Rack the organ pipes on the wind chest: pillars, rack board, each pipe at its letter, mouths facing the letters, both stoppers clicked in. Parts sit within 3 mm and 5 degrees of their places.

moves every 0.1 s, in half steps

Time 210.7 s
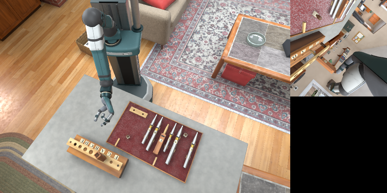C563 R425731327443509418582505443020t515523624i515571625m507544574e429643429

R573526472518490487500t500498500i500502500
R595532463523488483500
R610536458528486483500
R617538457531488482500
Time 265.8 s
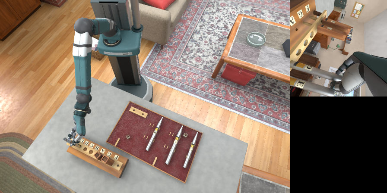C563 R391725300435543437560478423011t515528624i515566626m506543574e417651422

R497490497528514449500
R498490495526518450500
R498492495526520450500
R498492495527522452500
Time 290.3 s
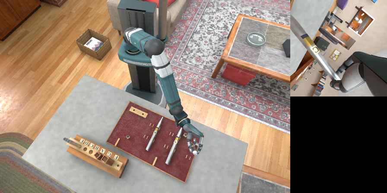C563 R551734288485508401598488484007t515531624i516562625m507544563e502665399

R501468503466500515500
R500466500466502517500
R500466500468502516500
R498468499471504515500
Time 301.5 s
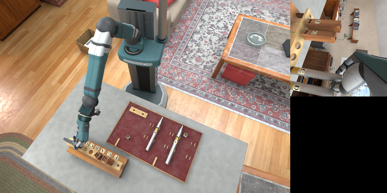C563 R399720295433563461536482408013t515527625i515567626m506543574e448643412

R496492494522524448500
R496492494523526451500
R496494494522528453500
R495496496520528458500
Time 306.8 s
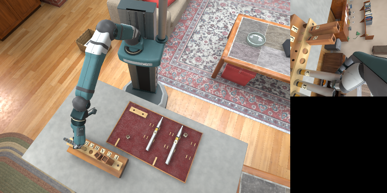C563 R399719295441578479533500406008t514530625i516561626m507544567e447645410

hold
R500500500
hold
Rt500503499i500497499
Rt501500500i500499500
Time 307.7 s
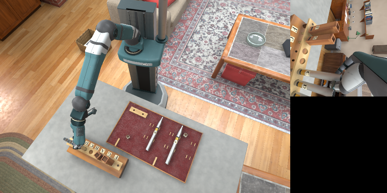C563 R399719295441578480533500405013t515527625i516565626m507544567e447645410

Rt500501500i499502500m500500502
Ri499500500
Rm500500502
Ri500499499m500500502
hold
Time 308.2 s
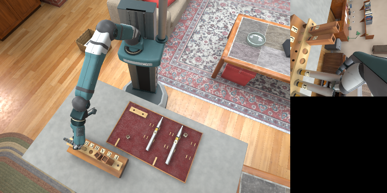C563 R399719295441578480533500405013t515527625i515566625m507544570e447645410

Rm499500502
Rm499500502
R506492502m500500502
R517478506500498500500m500500502
R536470512500494500500m500500502
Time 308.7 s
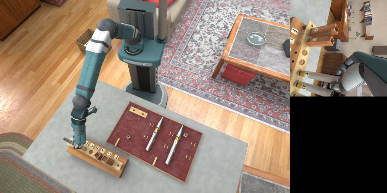C563 R402716296441578479534500406013t515527625i515566625m506544573e448644411

R557476513499490502500m500500502
R577504512500484504500
R593542510501480509500
R604566507499476508500
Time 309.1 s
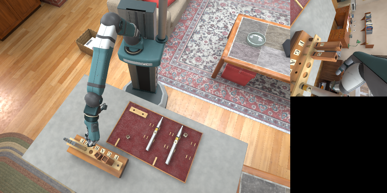C563 R419720298441575471545501411013t515527625i515566625m506544574e454640415

R606572508498476510500
R608572509498474510500
R609574507498474510500
R609574507499474508500
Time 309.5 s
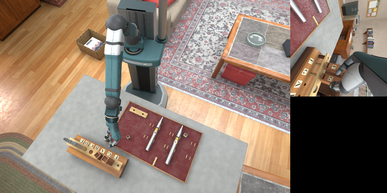C563 R441735299442570459561504421013t515527625i515566625m506544574e460640412

R610574508499474508500
R610572508496474509500
R608574509496474509500
R608574509496474509500
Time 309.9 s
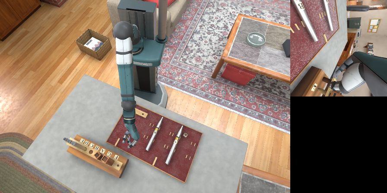C563 R464751301446565447574508433013t515527625i515566625m506544574e467645406

R610574510496474509500
R604570507496474509500
R593562508497478507500
R577550506496482505500
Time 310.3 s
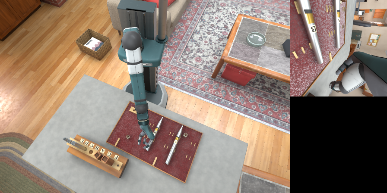C563 R484765302452561437584512447013t515527625i515566625m506544574e476653399

R558536505496486505500
R537520503
R518508503500496500500
hold
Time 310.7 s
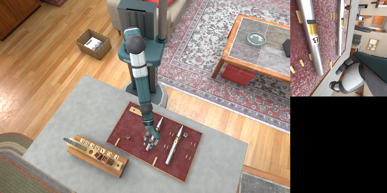C563 R490769302454559434586512451013t515527625i515566625m506544574e480657397

hold
hold
R499516502t500498499i500502500
R499534502
R499544502t500498500
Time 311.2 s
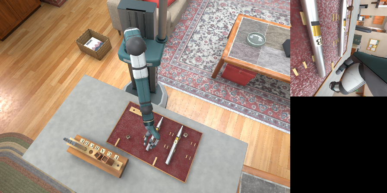C563 R490771303454559434586512451014t515527624i515567625m506544574e480659395

R500542500
R499536502
R500532500
R500528500
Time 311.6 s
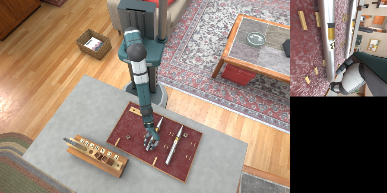C563 R490780302454559434586512451016t515525625i515568625m506544574e481665392

R502526501
R500514500
hold
R500500500
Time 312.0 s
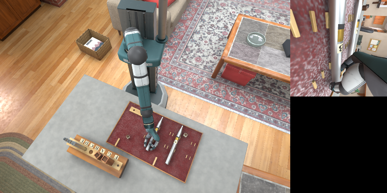C563 R490784302454559434586512451016t515525625i515568625m506544574e481668390

hold
Rt501506500i500496501
hold
Rt500506500i500495500
Rt500506500i501492500
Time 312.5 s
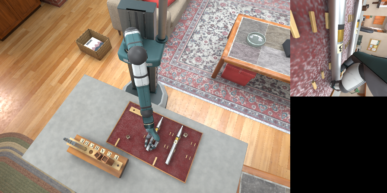C563 R490784302454559434586512451010t515530625i515565626m506544574e481668390

Rt500503499i500495499
Rt501507498i501491498m500500498
Rt501510496i501489496m500500497
Rt501507498i501494498m500500497
Rt501506498i501495498m500500497
Rm500500497
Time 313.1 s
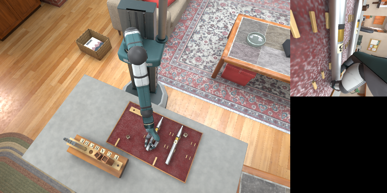C563 R490784302454559434586512451009t515530624i515563626m507544571e481668390

Rm500500497
Rm500500497
hold
R499498502
R499488502498500499500
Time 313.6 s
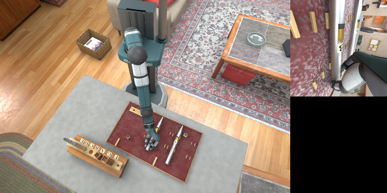C563 R490783303454559434586512451009t515530624i515563626m507544567e481668390

R500478500497502497500
R500466500
R499458502499502497500
R500442504498502495500
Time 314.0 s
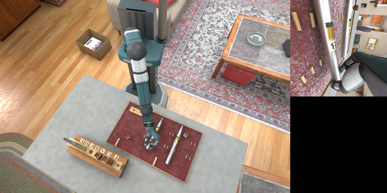C563 R491775303455559433586509450009t516530624i515563626m507544567e481663393

R502428507496502494500
R503418510491500495500
R504418512484498496500
R505428515477496500500i501494499
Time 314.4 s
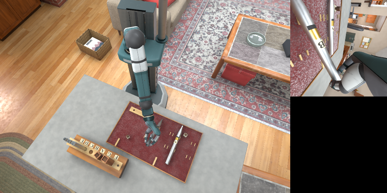C563 R492758305456554428586502449009t516530624i515563625m507544567e480652401

R505438515469494503500t500508498i501493498m500500499
R505448515466494506500t500509498i501491498m500500498
R504454517465494508500t500510498m500500497
R504458517466494511500t500511497i501490497
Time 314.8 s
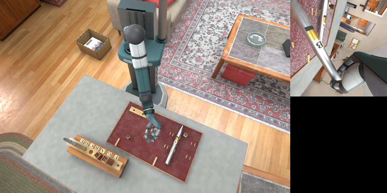C563 R493746308458533415589494454008t515531624i515563626m507544565e480648404

R506460517466494511500t501511497i502489497m500501498
R508464518467494513500
R507466520467496513500m500501499
R507468520467496513500
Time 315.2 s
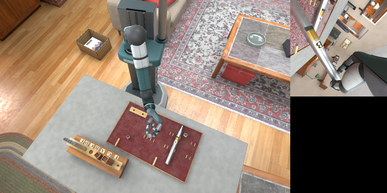C563 R495738312460508409591492459009t515531624i516563626m507545563e481649404

R508470518466498515500
R505472510468500518500
R501470503468502518500
R500468500468504518500
